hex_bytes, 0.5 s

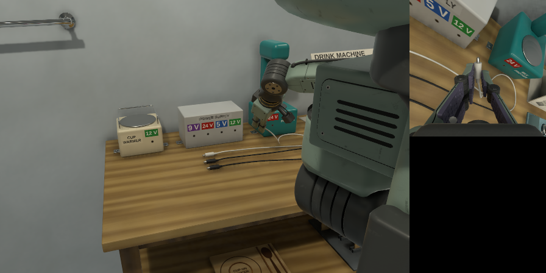R 167 367 952, -3 75 66, 70 -46 55, 12. Base. Camera 458, -1 39 92, 100 3 0

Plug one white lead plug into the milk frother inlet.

6859A088599C54BB22FFA800800800
